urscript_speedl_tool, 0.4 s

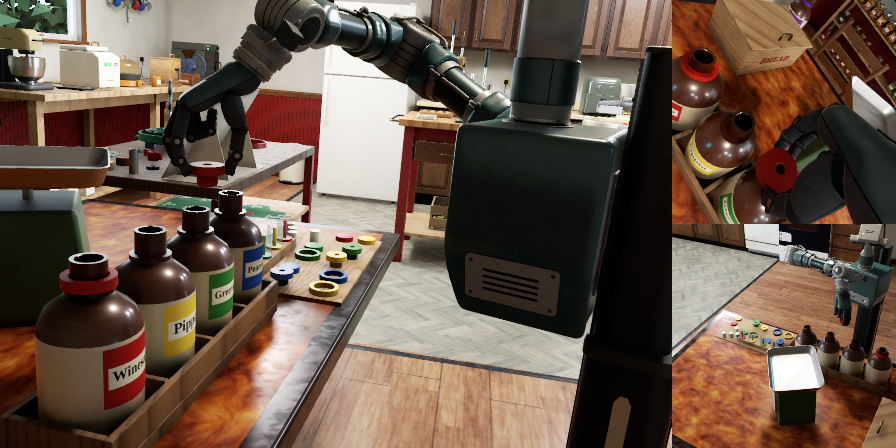R -159 146 813, 1 100 0, -97 1 -25, 40, tips 15 20 124, 24 75 126, 6 74 125, -10 42 59, -21 41 54. Base. Camera 1202, 2 25 97, 100 -7 0

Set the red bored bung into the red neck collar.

speedl(in_tool([0.196, 0.149, -0.002, 0.00, 0.01, -0.50]), a=5)
rq_move(190)
set_thumb([0.000, 0.000, 0.000])
set_index([0.000, 0.000, 0.000])
set_middle([0.000, 0.000, 0.000])
set_ring([0.000, 0.000, 0.000])
set_little([0.000, 0.000, 0.000])
set_base([0.000, 0.000, 0.000])
